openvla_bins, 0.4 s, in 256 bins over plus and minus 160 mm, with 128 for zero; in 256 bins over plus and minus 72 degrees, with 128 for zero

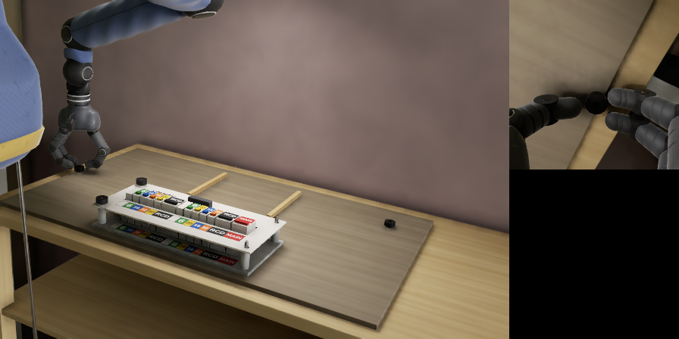R -479 -8 1621, -8 94 33, -99 -11 7, 27, tips 0 -25 159, 15 24 160, -15 24 160. Base. Camera 598, 8 -94 -33

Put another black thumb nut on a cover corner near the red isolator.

127 136 130 128 128 128 45 128 128 128 128 128 128 128 128 128 128 128 128
